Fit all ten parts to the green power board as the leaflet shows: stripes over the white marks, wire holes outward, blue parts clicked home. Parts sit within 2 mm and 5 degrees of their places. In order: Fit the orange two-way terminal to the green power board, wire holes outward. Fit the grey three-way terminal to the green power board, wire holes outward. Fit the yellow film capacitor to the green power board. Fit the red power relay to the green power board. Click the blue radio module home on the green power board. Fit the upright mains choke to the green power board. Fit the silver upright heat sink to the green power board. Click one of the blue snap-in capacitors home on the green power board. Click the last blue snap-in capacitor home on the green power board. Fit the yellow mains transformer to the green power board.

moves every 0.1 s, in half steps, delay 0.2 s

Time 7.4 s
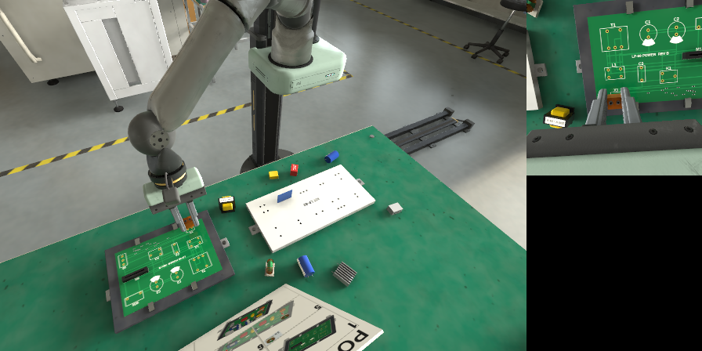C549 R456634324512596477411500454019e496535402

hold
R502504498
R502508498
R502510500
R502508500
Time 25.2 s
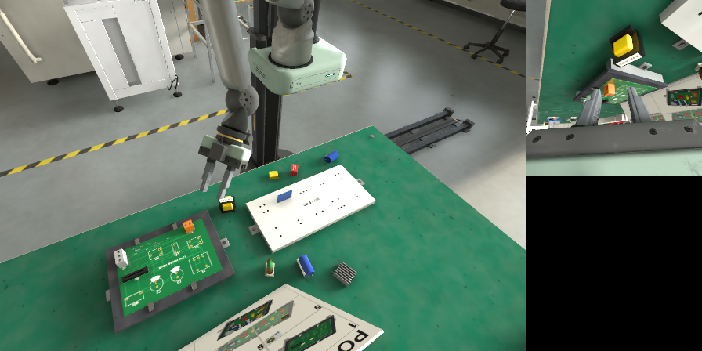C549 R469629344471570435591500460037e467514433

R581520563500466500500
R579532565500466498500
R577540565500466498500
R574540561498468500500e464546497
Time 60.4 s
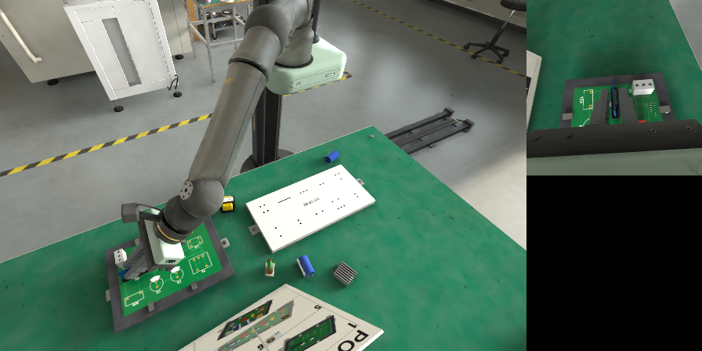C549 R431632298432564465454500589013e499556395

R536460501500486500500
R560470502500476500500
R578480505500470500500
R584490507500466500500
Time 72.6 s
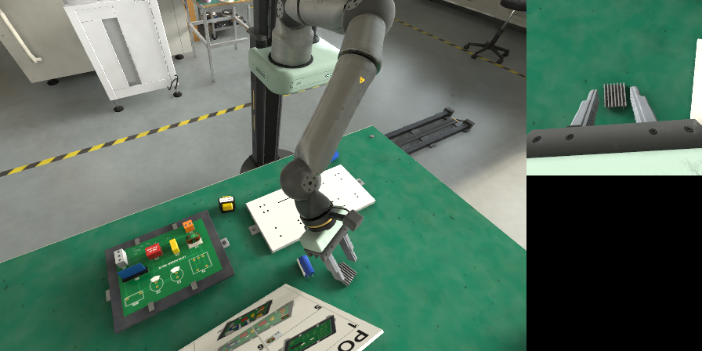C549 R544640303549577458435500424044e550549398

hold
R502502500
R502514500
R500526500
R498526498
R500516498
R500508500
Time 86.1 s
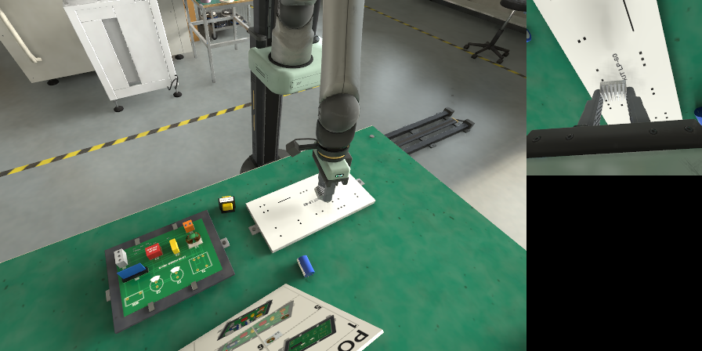C549 R536635348504599489483511598033e531509415

R463502471491490538500
R463500471491490536500
R461500472491492536500e578540503
R461500472491492536500e580548503
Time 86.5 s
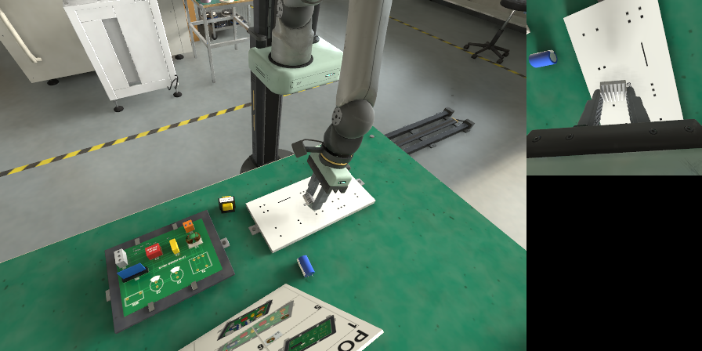C549 R528635342478596483472511595033e546513415

R463500471491490536500
R461500472491490536500
R461502472491490536500
R465510471491490536500
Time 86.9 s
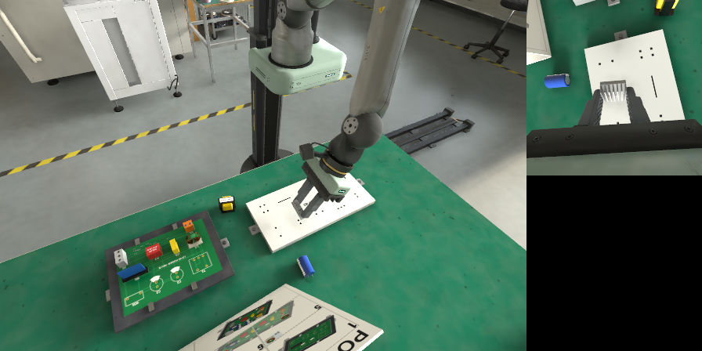C549 R520634336455586475463508593033e561522415

R467516475491492532500
R475516481493494524500
R484514491497496516500
R492508496
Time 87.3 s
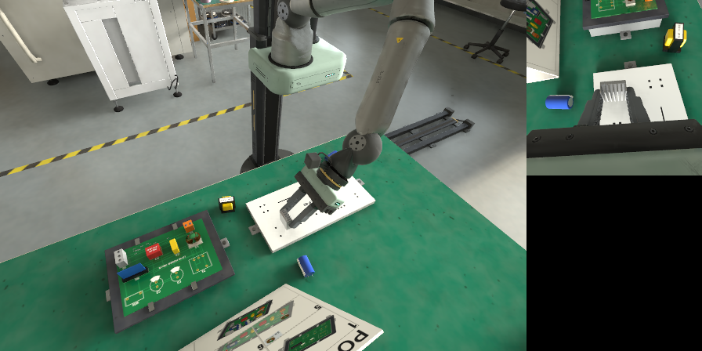C549 R512636330436570466456503590033e575537414

hold
hold
hold
R500502500
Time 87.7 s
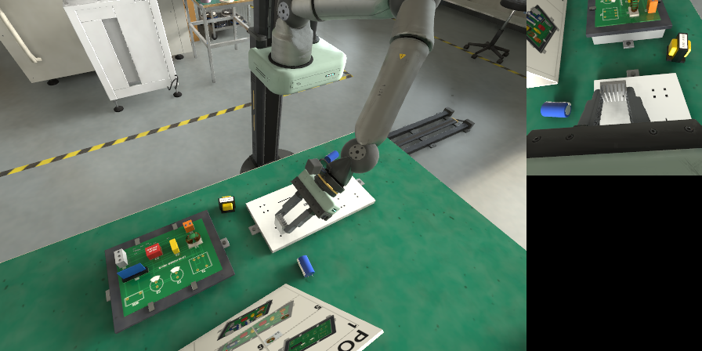C549 R509637328432564464454501589033e578544414

R500506500
R500510498502500502500
R498510498
R498508500
R500506502
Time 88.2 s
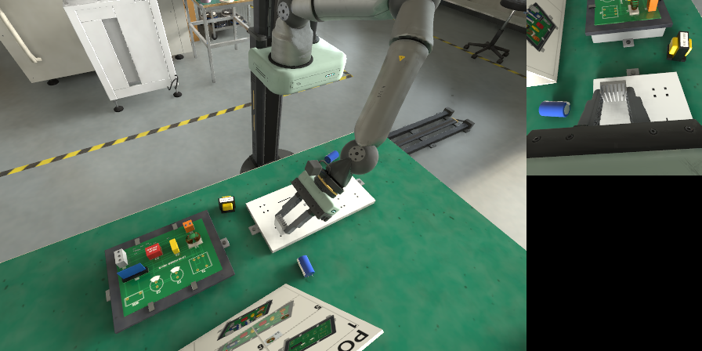C549 R509638328432564465454500589033e578545414

R500506500
R500506500
R500506500
R500506500
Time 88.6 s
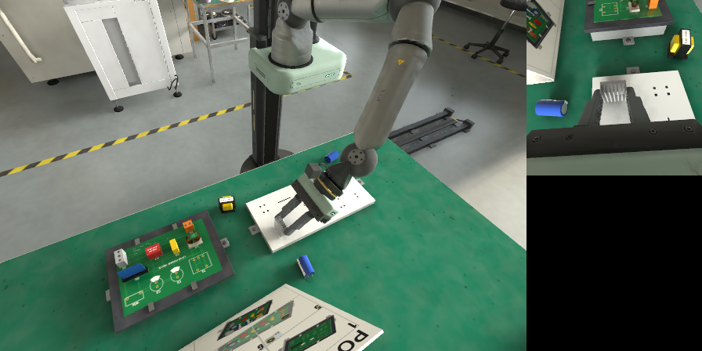C549 R509640328432564465454499589033e578546413

R500506500
hold
hold
R500500500500500500500
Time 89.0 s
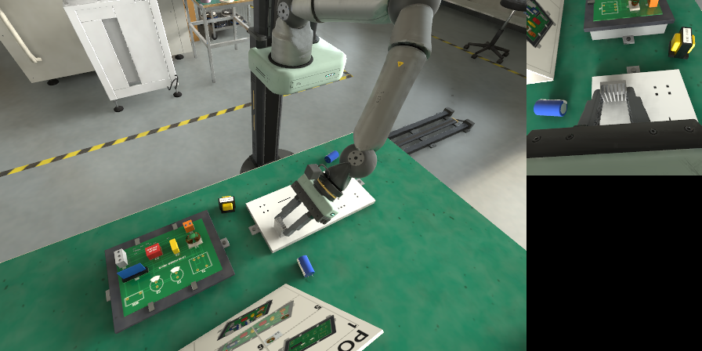C549 R509641328432564465454500589033e578547413

hold
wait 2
R500500500500500500510
R500500500500500500508
hold
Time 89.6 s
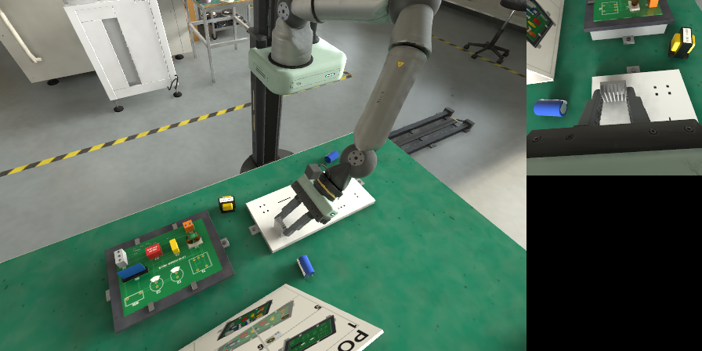C549 R509641328432564465454500589033e578547413

hold
hold
R500494500
R500486500500498500500
R500474500498494500500
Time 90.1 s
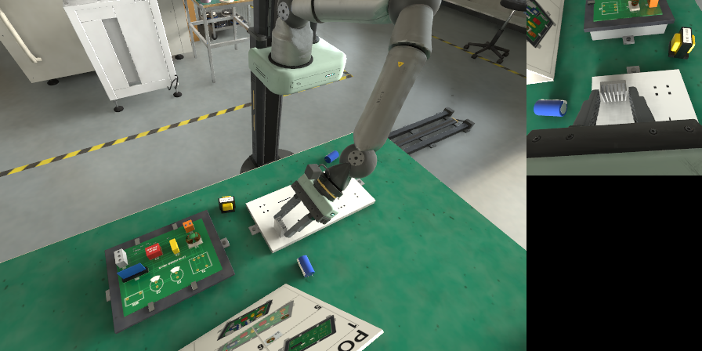C549 R509641328432564465454500589041e578547413

R500464500498488500500
R498456500498478500500
R496452498496470502500
R500454500496468502500
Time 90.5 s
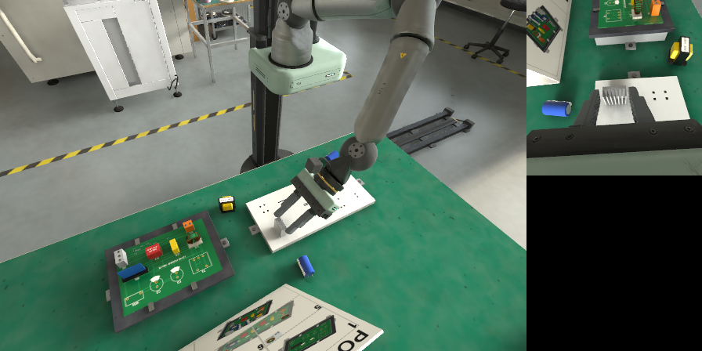C549 R509635328433564461450501586041e579542416

R500458500496466500500
R498472500496464500500
R498486500496464502497
R498494500496464502500
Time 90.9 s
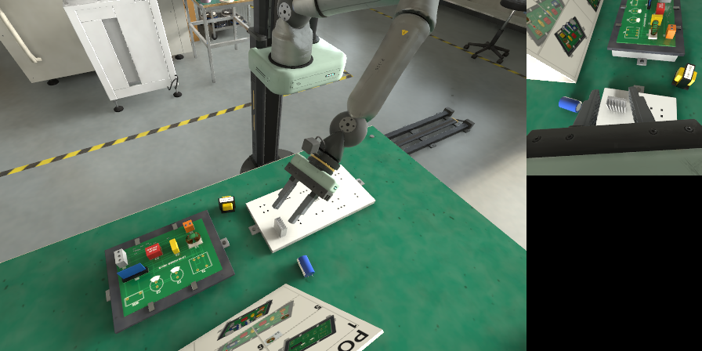C549 R509625328445562444430502572041e582536421

R498498500496464500497
R500500500494464500500
R500500500494464502500
R500500500496464502500
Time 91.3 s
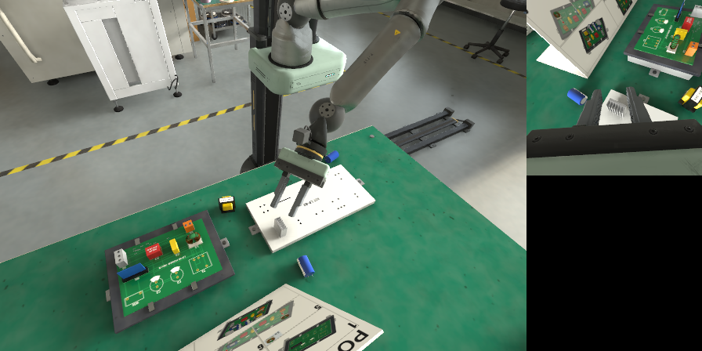C549 R509623328462560429413503550035e587541423

R498500500496464500495
R498500500496464500500
R498498500496464500497
R500500502496464500500
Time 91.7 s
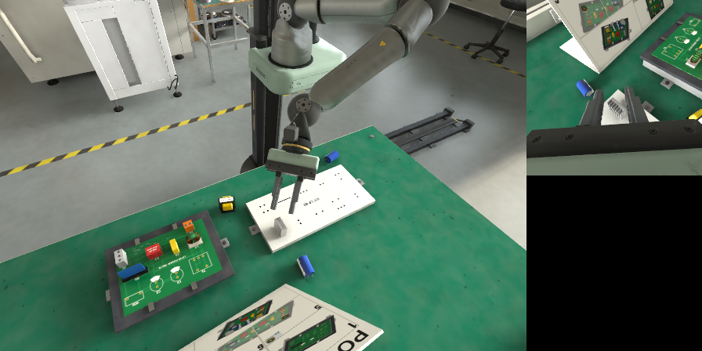C549 R509623328482557420403503524030e587550420

R500502502494464500500
R500500502494464500500
R500502500496464502500
R498512502496464502500
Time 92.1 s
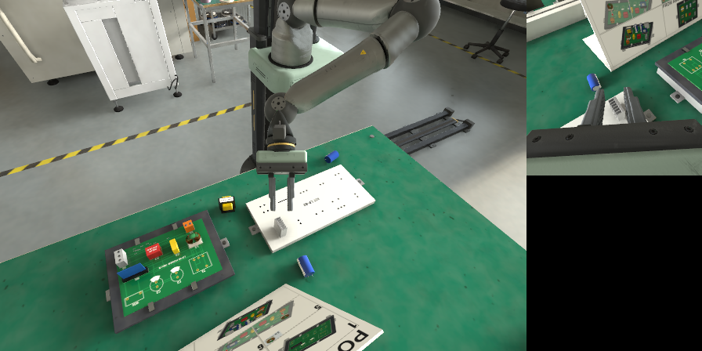C549 R508623328504554416400503497027e581554413

R498520502496464500500
R498528502496466500500
R500530502496470500500
R500524502498478500500
